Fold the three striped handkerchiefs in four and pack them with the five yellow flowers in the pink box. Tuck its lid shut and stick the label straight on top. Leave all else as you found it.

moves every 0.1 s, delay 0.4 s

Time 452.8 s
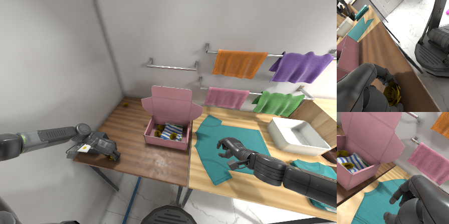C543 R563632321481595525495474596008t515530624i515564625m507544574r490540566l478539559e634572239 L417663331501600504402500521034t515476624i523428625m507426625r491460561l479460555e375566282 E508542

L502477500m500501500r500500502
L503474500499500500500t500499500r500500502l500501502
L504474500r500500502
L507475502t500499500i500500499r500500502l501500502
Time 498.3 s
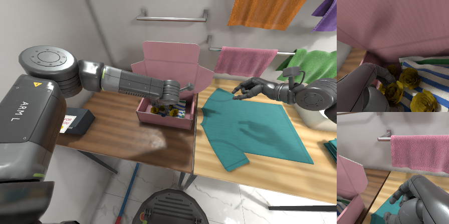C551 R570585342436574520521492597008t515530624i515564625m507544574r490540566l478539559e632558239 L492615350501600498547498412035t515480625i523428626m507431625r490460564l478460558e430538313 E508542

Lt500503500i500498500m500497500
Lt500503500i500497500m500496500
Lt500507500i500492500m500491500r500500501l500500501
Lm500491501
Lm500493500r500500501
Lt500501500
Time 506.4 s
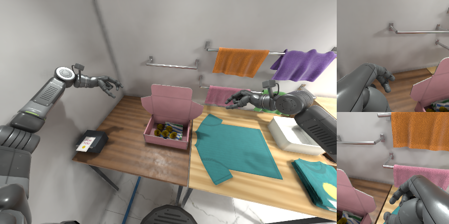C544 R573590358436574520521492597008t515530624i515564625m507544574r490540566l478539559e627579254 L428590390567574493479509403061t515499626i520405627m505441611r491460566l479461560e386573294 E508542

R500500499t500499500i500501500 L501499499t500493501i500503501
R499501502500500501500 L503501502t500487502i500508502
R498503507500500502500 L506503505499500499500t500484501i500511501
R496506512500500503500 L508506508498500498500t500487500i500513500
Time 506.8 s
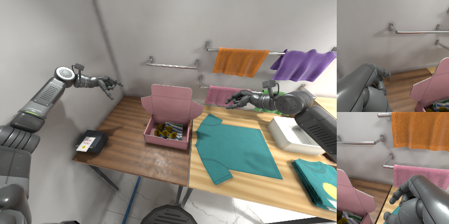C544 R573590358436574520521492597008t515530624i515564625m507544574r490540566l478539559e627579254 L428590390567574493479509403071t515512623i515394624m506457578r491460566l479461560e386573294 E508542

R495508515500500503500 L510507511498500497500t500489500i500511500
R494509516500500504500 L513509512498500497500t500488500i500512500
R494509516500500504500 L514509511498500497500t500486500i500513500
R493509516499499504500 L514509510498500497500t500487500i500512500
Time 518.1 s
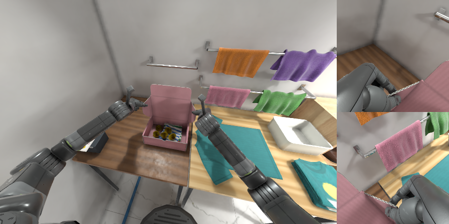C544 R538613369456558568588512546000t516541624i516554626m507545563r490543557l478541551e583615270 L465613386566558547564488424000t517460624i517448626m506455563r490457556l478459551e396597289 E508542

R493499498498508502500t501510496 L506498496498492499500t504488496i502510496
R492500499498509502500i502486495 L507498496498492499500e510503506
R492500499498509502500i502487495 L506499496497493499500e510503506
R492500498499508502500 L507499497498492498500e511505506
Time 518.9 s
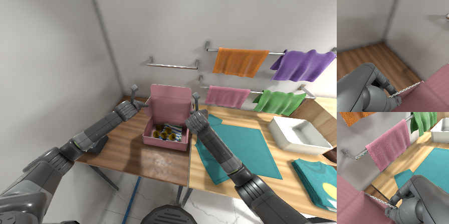C544 R535613369467559574594517528000t516540625i518553626m507545563r489543556l478542551e572616273 L467613385560559554575483436000t517462625i517449625m506455563r490457556l478459551e401600291 E508542

R491501499500508503500 L509500497500492497500
R491501500500508503500 L509500497500492497500
R491501501500508503500e484496506 L509500497499492498500
R491501501500508503500e488494507 L509499498499492497500
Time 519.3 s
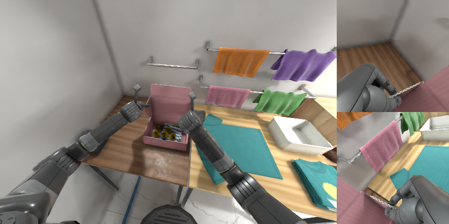C544 R533613369475557578597519517000t516540625i517554626m507545563r489543556l478542551e566617274 L468612384554558561582481446000t517462625i517449625m506455563r490457556l478459551e406603292 E508542

R491501501500507503500e490493508 L509499499499493497500
R492501501500505502500e494493507 L509499499499495498500
R494501501500503502500e497494506 L508500499499497499500
hold
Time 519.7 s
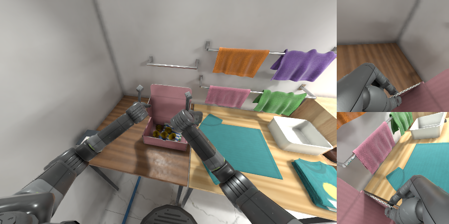C544 R530613369483556581597523504000t517540624i517554626m507545563r489543556l478542551e559616276 L470612384548556567587478456000t517462625i517448626m506455563r490457556l478459551e411605294 E508542

Lt502488496
R497500500t501510497
hold
hold
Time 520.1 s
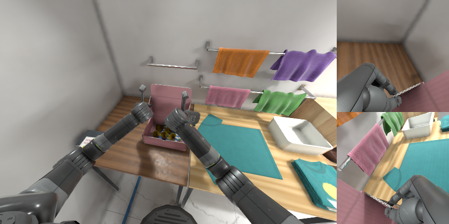C544 R529613369490555583597525495000t517540624i517555626m507545563r489543556l478542551e557614279 L471613384543555571590475464000t517462625i517448626m506455563r490457556l478459551e416607295 E508542

R496501499501498501500 L505500497501501499500
R496503497503498500500e506501499 L505501494503501499500
R495505494505498499500e508503497 L504503491505501498500
R495506492506498499500 L504504490506501498500
R495508491507499499500 L504505489508501498500
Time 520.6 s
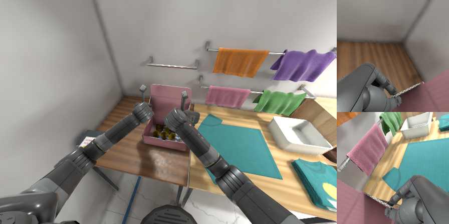C544 R529613369491555583597525494000t516539625i517555626m507545563r489543556l478542551e557613279 L472613384543555572590475465000t517462625i517448626m506455563r490457556l478459551e416607295 E508542

R495508490508499498500 L504505488508501499500
R495509490508498498500 L504506488508501498500
R495509491508498499500 L504507489508501498500
R495510491507499499500 L503508489508501498500
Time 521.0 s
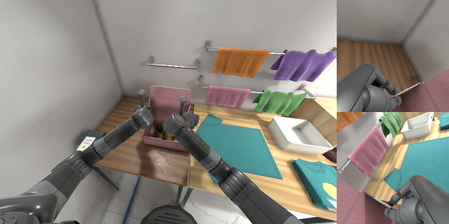C544 R528614367492548587597524495000t517539625i517555626m507545563r489543556l478542551e559615278 L471614381543549576590476464000t517462624i517448626m506455563r490457556l478459551e415609292 E508542

R495510491507499499500 L503508489508501498500
R496511492508499498500 L503508490508501498500e500513481
R496511492508498498500 L503508490508501498500e502514480
R496512492507498498500 L503509491508501498500e502514479
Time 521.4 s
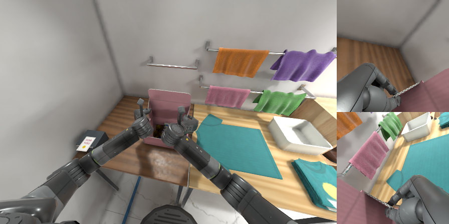C544 R527616363494538592598521497000t517539625i517555626m507545563r489543556l478542551e561618274 L471616377543538582590479462000t517462624i517447626m506455563r490457556l478459551e412612287 E508542

R497512493507498499500 L503509491508502499500e501512480
R497512494507498499500 L503509492507502499500e501511480
R497512494506497498500 L503509493507502499500e502510481
R498511496505497498500t499510497i501485494 L503508494506502499500e503509483
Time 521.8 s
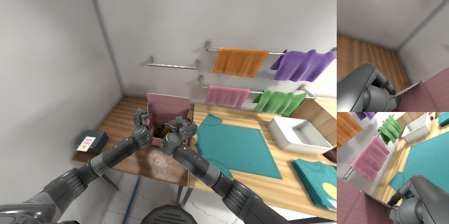C544 R526619360496527596598518499000t517539625i517555626m507545563r489543556l478542551e562621270 L470618374543528586590481461000t517462624i517448626m506455563r490457556l478459551e412617280 E508542

R498509497503498499500 L503507496504502499500e503507486
R498507499501498500500e498503494 L504504498e502504492
Le501502497
hold
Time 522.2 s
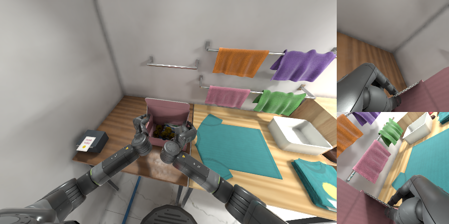C544 R526622357496518598599516501000t517539625i517555626m507545563r489543556l478542551e563623266 L470621371544518588590484459000t517462624i517447626m506455563r490457556l478459551e412621272 E508542

hold
hold
hold
hold
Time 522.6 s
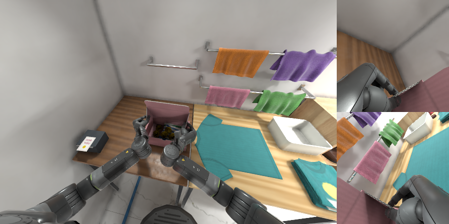C544 R525623356496514599599515502000t515539625i516554626m507545563r489543556l478542551e563624264 L469622370544515588589484458000t517462624i517448626m506455563r490457556l478459551e413623269 E508542

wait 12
Lt501488496
L504501500
R499505502 L504502500e503503496
R499506501498497500500 L504503499500502500500e505505492
R500507500 L504505498e506506490
R500508499498496499500 L503506498500502501500e505506490
R499509499498496499500 L503507498500501501500e505506490
R500509500498496499500 L503507498501501501500e505505490
R500508500498496500500 L503507498e506505489
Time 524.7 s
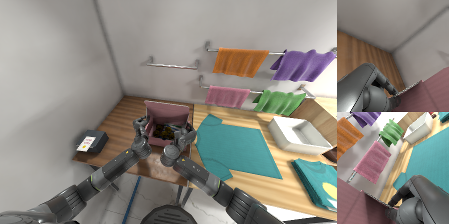C544 R526623356496514599599515502000t515539625i516554626m507545563r489543556l478542551e564624264 L469622370545514588589484458000t516462624i517447626m506455563r490457556l478459551e414624267 E508542

R500508500 L503506498500502500500e506505489
R499507500498497500500e501503495 L502506499e506505490
Le505504493
L503504500
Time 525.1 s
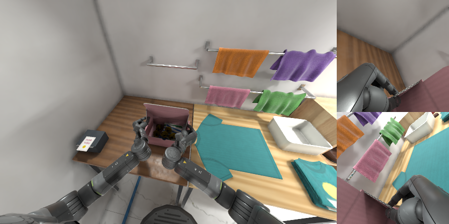C544 R526625355493515599599514505000t514539625i516554626m507545563r489543556l478542551e565625263 L469624369545513589589486457000t516462624i517448626m506455563r490457556l478459551e415626263 E508542

hold
Rt503511497
R499503502
hold
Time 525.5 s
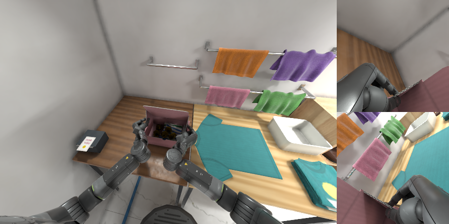C544 R526627354491515598599514507000t514539625i516554626m507545563r489543556l478542551e566626261 L468625368545512588589486456000t516462624i517448626m506455563r490457556l478459551e418628260 E508542

hold
R499504502 L503503501
R499505501499498499500 L503504500e504503495
R499507500499497499500e500503495 L502506500500502501500e506504491
R499508500e500504492 L502508499e507505489
R499508500498497500500e499504492 L502509499500502500500t503488496e506504490
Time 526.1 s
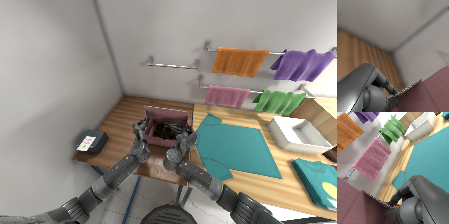C544 R526627354491515598599514507000t514539625i516554626m507545563r489543556l478542551e566626261 L468625368545512588589486456000t516462624i517448626m506455563r490457556l478459551e418628259 E508542

R499508500499497500500e499503492 L502509498500502500500e506503490
R499508499e500504492 L501509499e505503490
R499508499499497500500e499504492 L502509499500502501500e506503491
R499508500499497499500e499504492 L502509499e506504491
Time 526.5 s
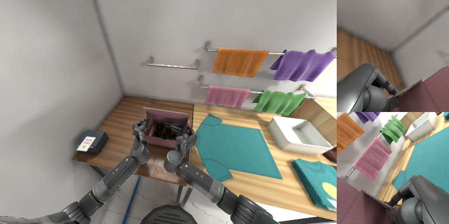C544 R526628354490515598599513508000t514539625i516554626m507545563r489543556l478542551e566626260 L468626368546511588588487455000t516462624i517448626m506455563r490457556l478459551e420630256 E508542

R499507500e499503492 L502509499e506503491
R499506500e499502494 L501508499499502500500e507503491
R499505500e499502495 L501507500e507503492
R498504501t504511497 L502506500499501501500
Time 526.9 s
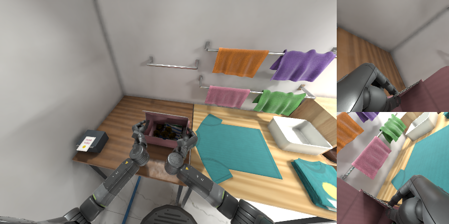C544 R526630353488514598599513510000t514539625i516554626m507545563r489543556l478542551e566628256 L468629367547509588588487454000t516462624i517448626m506455563r490457556l478459551e422631252 E508542

hold
hold
R499502502
hold
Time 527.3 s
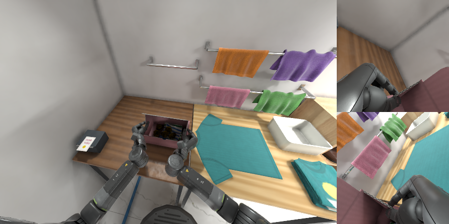C544 R526632352488514598599512510000t514539625i516554626m507545563r489543556l478542551e565629254 L467630366549508587587487453000t516462624i517448626m506455563r490457556l478459551e424632249 E508542

Rt502506499i501493498
Rt499500500i500499500
Rt500499500i500501500
R499502502499498500500t500498499i500501499
Rt500498499i500501499
Rt500497500i500501500
R501500501t500493500i499507499m500499504r500499504l501498503
Rt501492500i499510499l500499503
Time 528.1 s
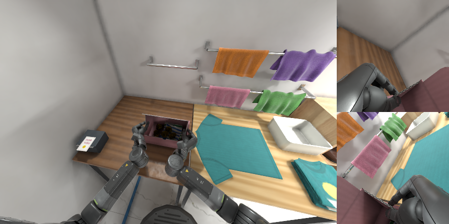C544 R526632352487514598599512511000t514537625i516557627m507545563r489543556l478542551e565629254 L467630366548509587587488453000t516462624i517448626m506455563r490457556l478459551e425632248 E508542

Ri499509498m500499507r500498507l500499503
Ri499506499m500500505l501497504
Rm499501504r500501503l501498504
Ri500500499m500500502r500500502
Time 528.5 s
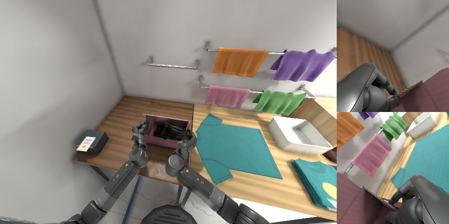C544 R525632352486515598599512512004t514534625i516560626m507545563r490542557l478542551e565629253 L468630366548509587587488453000t516462624i517448626m506455563r490457556l478459551e425632248 E508542

Ri500498500m500500502r500500502l501500502
Ri500497500m500500502r500499502
Ri500496501m500500503l500500502
Ri500495501
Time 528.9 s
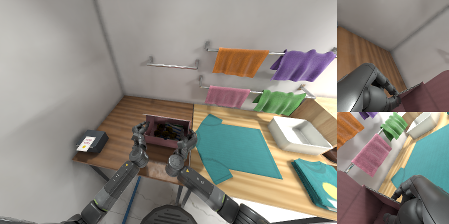C544 R525632352486515598599512512014t515528624i514571625m507544570r490541563l478538556e565629253 L468630366549509587587488453000t516462624i517448626m506455563r490457556l478459551e425632248 E508542

Ri500495500m499500503
Ri501494500
Ri501495499m499500502
Ri501495499
Ri500495499
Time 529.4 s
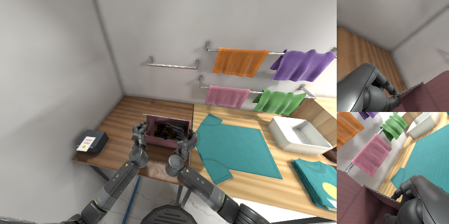C544 R525632352486515598599512512014t515527624i514569626m507544573r490540566l478539559e565629253 L468630366549509587587488452000t516462624i517448626m506455563r490457556l478459551e425632248 E508542

Rm501500499 Lt504487496i501509497
R500499500
hold
hold
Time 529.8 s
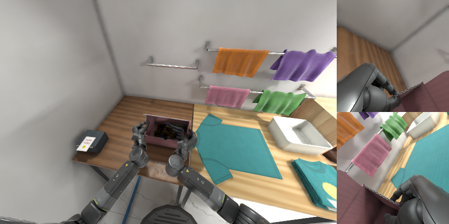C544 R526632352486515598599512512012t515527624i515566626m506544575r490540566l478539560e565629253 L468630366549509587587488452000t516462624i517449626m506455563r490457556l478459551e425632248 E508542

hold
R501499496
R501498492
R502497487
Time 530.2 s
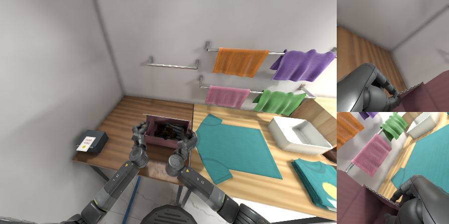C544 R525632352486515598599512512012t515527624i515565626m507544575r490540566l478539560e565629253 L468630366549509587587488452000t516462625i517448626m506455563r490457556l478459551e425632248 E508542

R502496483
R503496481
R503495481i500499499
R503496484
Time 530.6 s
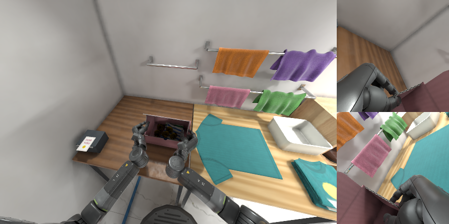C544 R526632350486515598598512512011t515527624i515565625m507544575r490540566l478539560e566629252 L468630366549509587587488452000t517462625i517448626m506455563r490457556l478459551e425632248 E508542

R502497489i500502500
R502499494i500503501
hold
hold
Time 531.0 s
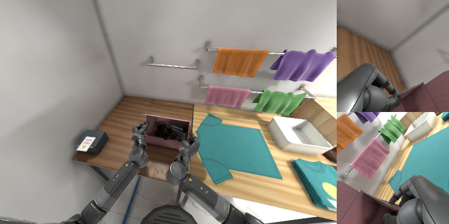C544 R526630343486515598598512512010t515528624i515563625m507544575r490540566l478539560e568631248 L468631366549509587587488452000t517462625i517448626m506455563r490457556l478459551e425632248 E508542

hold
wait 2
R500500502e501498504
R500501503
hold
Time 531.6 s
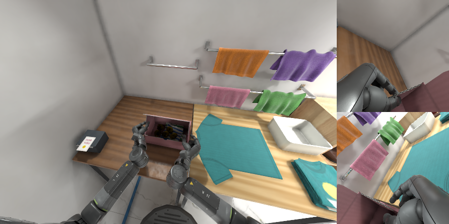C544 R527630341486515598599512512012t515528624i515566625m507544575r490540566l478539560e569631245 L468631366549509587587488452000t517462625i517448626m506455563r490457556l478459551e425632248 E508542

hold
R501499500
hold
R501499498499499499500t500506500i500495500
R501497494498497497500
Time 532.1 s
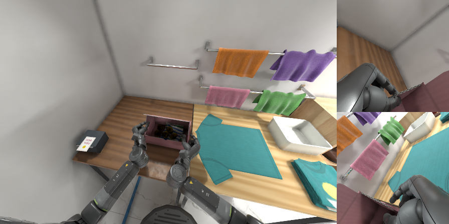C544 R527630341486515598599512512012t515528624i515566625m507544575r490540566l478539560e569631246 L468631366549509587587488452000t517462625i517448626m506455563r490457556l478459551e425632248 E508542

R501493489497495494500i500495500
R501489484496492492500t500505500i500495500
R501487481495490489500t500505500i500495500
R500486481494489488500t500505500i501494500
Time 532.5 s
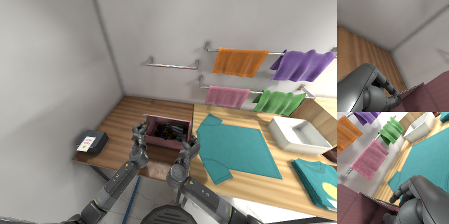C544 R527630341486515598599512513010t515529625i515565626m507544575r490540566l478539560e569631246 L468631366549509587587488452000t517462625i517448626m506455563r490457556l478459551e425632248 E508542

R500485483494489487500t500505500i501494500e523494499
R500484488493489487500t500505500i501494500 Lt502487496
R500483493494489487500t500502499i500497499
R499483496494488488500t501507498i501492498m500500499r500500499l501501499
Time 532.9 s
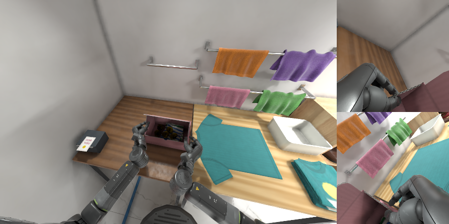C544 R526627335478523595598502522000t515536625i516558626m507544575r490540566l478539560e576630243 L468631366549509587587488452000t517462625i517448626m506455563r490457556l478459551e425632248 E508542

R498484498494488488500i501493498m500500497r500500497l501501497
R497483500494488487500t501507498i501496498
R496483501494489487500m500500497r500500497l500500497e512489517
R495482501494489487500t500505499i500497499m500500497r500501498l500500498e510488520
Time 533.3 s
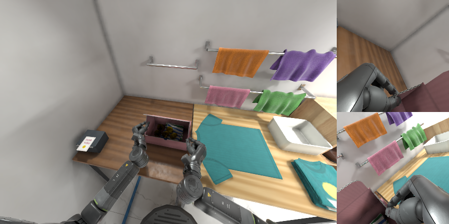C544 R526621329470536588592488537000t515540625i517552626m507544575r490540566l478539560e584628244 L468631366549509587587488452000t516462625i517448626m506455563r490457556l478459551e425632248 E508542

R494482501493489487500t500504499i500501500m500500499r500501500l500500501
R493482501493488487500t500504499m500500502r500500502
R492483502494488488500i500501500r500499503l500500503
R492483503494488488500t500503499i500501500m500500503
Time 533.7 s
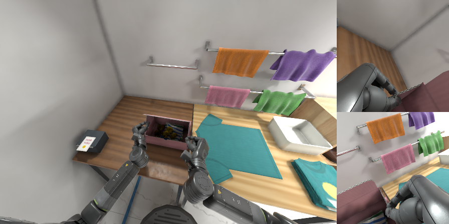C544 R524615328463549579582477552000t515539625i517550625m507544571r490540563l479540556e589624248 L468631366549509587587488452000t516462625i517448626m506455563r490457556l478459551e425632248 E508542

R492483503493489487500r500500502
R491483503493489487500l501500501e499484528
R491484503494489487500r500500501e498482528
R492485504494489488500
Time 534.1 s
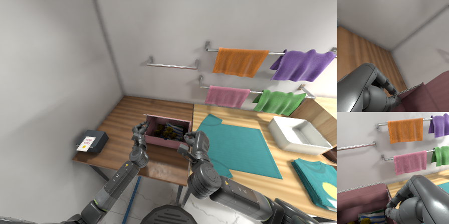C544 R521609328461562568568469567000t514539625i517550625m507544572r490541564l478539558e591619256 L468631366549509587587488452000t516462625i517448626m506455563r490457556l478459551e425632248 E508542

R492485504493488488500
R491484506493488488500
R491484508494489487500
R491484509494489487500
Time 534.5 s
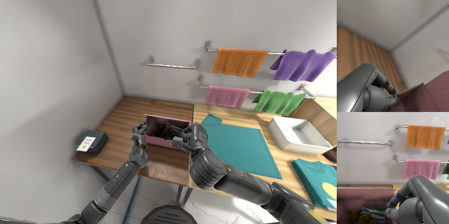C544 R518603328464574556551465579000t514539625i517550625m507544573r490540566l479539559e591613267 L468631366549509587587488452000t516462625i517448626m506455563r490457556l478459551e425632248 E508542

R490484510494488487500
R490485512493488487500
R490485514493489488500
R491487516494489488500e492473522
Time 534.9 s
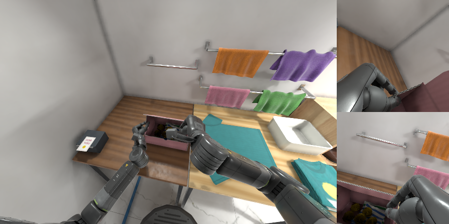C544 R514598330470585544532465588000t514539625i517550625m507544574r490540566l479539559e589606277 L468631366549509587587488452000t516462625i517448626m506455563r490457556l478459551e425632248 E508542

R491490517494489488500
R491493517494489488500i500502500
R492497521494489489500
R494504528496491491500
